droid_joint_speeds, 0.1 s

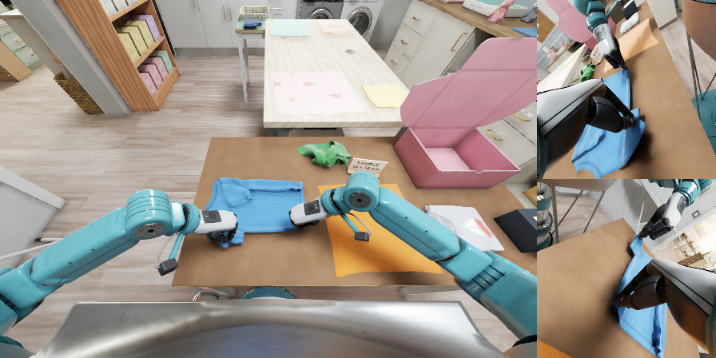R joints 27 39 -45 122 60 -71 -37, 339 -97 842, 8 -1 -100, 0 100 -1, 0, tips 13 40 126, 16 52 126, 6 45 63. L joints 21 48 -45 139 48 -71 3, 292 112 871, -7 0 -100, -45 89 4, 0, tips 15 -40 125, 16 -53 126, 6 -45 63. Torso joints 319. Base. Head 0 54. Camera 137 0 1364, 58 0 -81, 0 -100 0

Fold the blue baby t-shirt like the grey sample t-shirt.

[0.16, -0.10, 0.02, -0.27, 0.30, -0.16, -0.04, 1.00, 0.000, 0.000, 0.000, 0.000, 0.000, 0.000, 0.000, 0.000, 0.000, 0.16, -0.05, 0.04, -0.07, 0.18, -0.11, -0.01, 1.00, 0.000, 0.000, 0.000, 0.000, 0.000, 0.000, 0.000, 0.000, 0.000, 0.000, 0.000, 0.000, 0.00, 0.00, 0.00]
